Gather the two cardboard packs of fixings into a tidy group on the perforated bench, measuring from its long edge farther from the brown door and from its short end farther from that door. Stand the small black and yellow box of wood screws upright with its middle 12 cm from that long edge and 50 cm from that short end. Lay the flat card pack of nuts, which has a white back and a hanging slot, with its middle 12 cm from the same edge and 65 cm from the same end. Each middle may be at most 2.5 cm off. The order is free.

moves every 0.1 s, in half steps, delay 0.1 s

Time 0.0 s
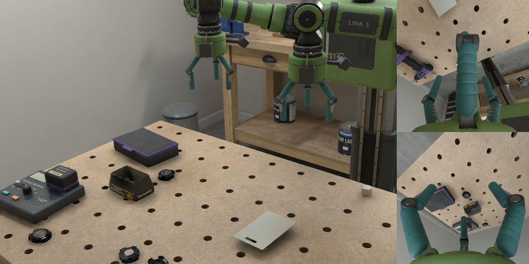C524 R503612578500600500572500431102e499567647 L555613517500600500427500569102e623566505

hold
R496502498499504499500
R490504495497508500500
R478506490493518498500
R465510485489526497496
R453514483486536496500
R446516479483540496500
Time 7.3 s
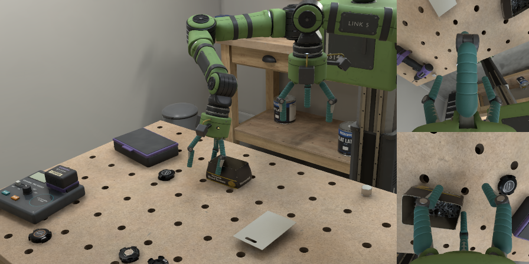C524 R497662556475594475405472489081e497586635 L554614517500600500427500569102e623566505

R566502546
R549502534
R536502524
R521502514
hold
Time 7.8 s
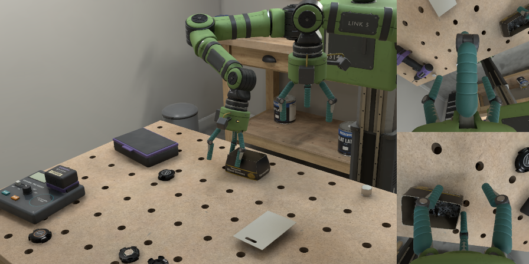C524 R509662565475594475405472489082e496587640 L554614517500600500427500569102e623566505

hold
hold
hold
hold
R497488500 L493508493500504500500
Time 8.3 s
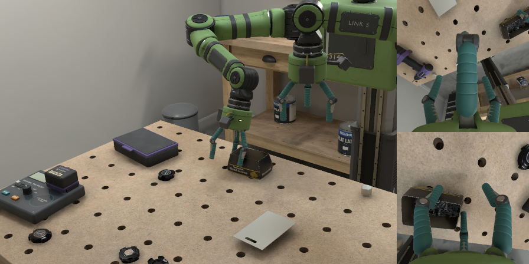C524 R511662566476594476405472489081e496587640 L555614517500600500427500569102e623566505

R493470501501500501520 L484520482500508500500
R480438505e499460520 L468540464500516500500
R468414513 L455558447500524500500
R453402534 L443576433500530500500
R443402557 L437590427500534500500
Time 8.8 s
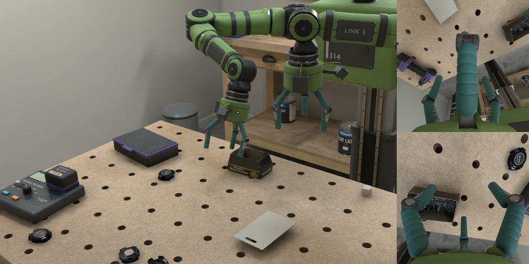C524 R508654567475594476405472488102e496582643 L550618512500600500433500574102e620569505

R435410577 L437600430499536501500
R432418591 L441606435499538501500
R433426598 L449612444499538501500
R431428600 L457614450499536501500
R433432598 L469608463499530501500
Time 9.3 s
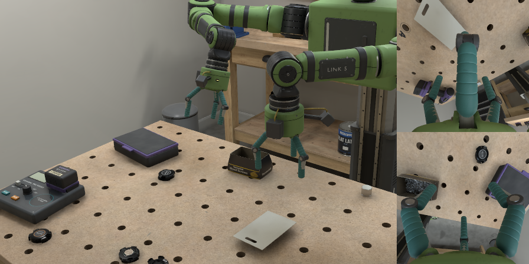C524 R496636582475594476405472488101e499577665 L538639498501600501454500589102e607582510

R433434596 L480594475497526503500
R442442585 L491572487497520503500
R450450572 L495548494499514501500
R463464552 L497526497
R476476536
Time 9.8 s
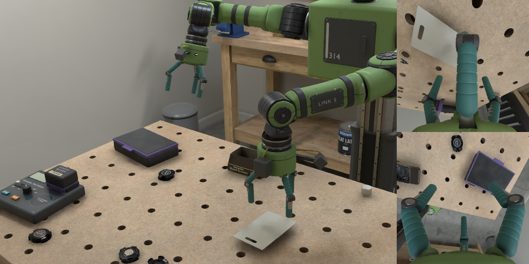C524 R483623601475594475405472488101e506579683 L534657493500600500471500596102e600592516

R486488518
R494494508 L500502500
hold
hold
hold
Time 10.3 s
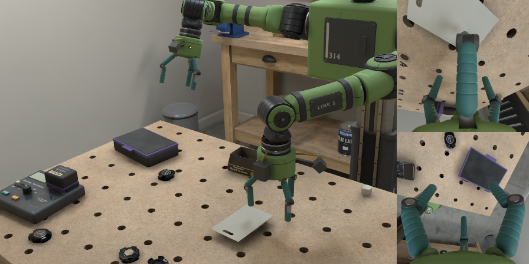C524 R479620606475594476405472488101e508580686 L534658493500600500472500596102e599593517

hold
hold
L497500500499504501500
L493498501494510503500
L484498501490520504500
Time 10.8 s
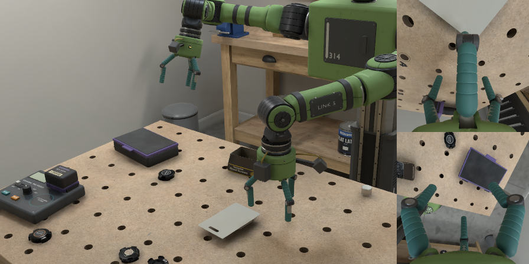C524 R479619605475594476405472488101e508580686 L534658493500600500472500596102e599593517

L480496502487528504500e494486503
L474496502483534505500e491486502
L470496503480538505500
L469496504478540506500
L469496504478542506500
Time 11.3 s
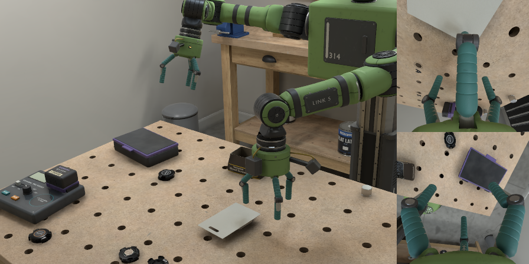C524 R479619605475594476405472488101e508580686 L530658493497600491491509599102e598591517

L469496504481542506500
L469496501481542506500
L467494503480542505500
L467494503478542506500
L467494505478542506500
